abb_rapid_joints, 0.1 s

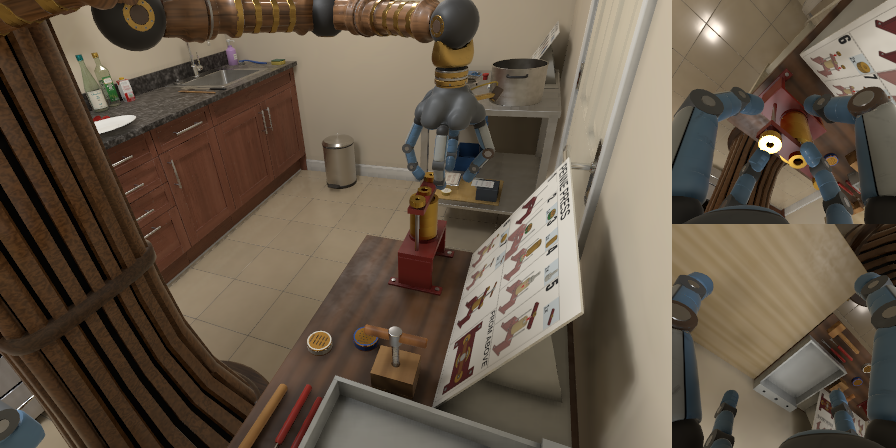R joints -34 100 85 119 79 90 5, 549 -435 369, 0 0 -100, 0 100 0, 195, tips 0 -110 179, 109 0 179, 0 109 179, -109 0 179. L joints 65 84 -92 102 -97 89 38, 662 415 220, 0 0 -100, 100 2 0, 76, tips 0 45 179, 44 0 179, -10 -50 180, -44 0 179. Torso joints 430. Camera 810 -354 590, -41 74 -53, 90 43 -10
T_ROB_R: MoveAbsJ [-34.1,99.6,84.8,118.7,79.3,89.8,5.0], vmax, fine, tool0;
T_ROB_R: g_MoveTo 195.4;
T_ROB_R: Set_thumb [0.0,-109.6,178.9];
T_ROB_R: Set_index [109.4,0.0,179.0];
T_ROB_R: Set_middle [0.0,109.4,179.0];
T_ROB_R: Set_ring [-109.4,0.0,179.0];
T_ROB_L: MoveAbsJ [65.4,83.8,-92.3,101.9,-96.6,88.8,37.9], vmax, fine, tool0;
T_ROB_L: g_MoveTo 75.6;
T_ROB_L: Set_thumb [0.0,44.8,178.5];
T_ROB_L: Set_index [44.4,-0.4,178.6];
T_ROB_L: Set_middle [-9.6,-50.4,179.6];
T_ROB_L: Set_ring [-44.4,-0.4,178.5];
Set_torso [429.9];

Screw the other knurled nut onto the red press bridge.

T_ROB_R: MoveAbsJ [-34.1,99.5,84.9,118.5,79.3,89.8,5.2], vmax, fine, tool0;
T_ROB_L: MoveAbsJ [64.2,84.0,-92.2,98.1,-96.4,88.6,35.0], vmax, fine, tool0;
T_ROB_L: g_MoveTo 72.2;
T_ROB_L: Set_index [44.5,-0.4,178.6];
T_ROB_L: Set_middle [-0.1,-46.2,179.0];
T_ROB_L: Set_ring [-44.5,-0.5,178.4];
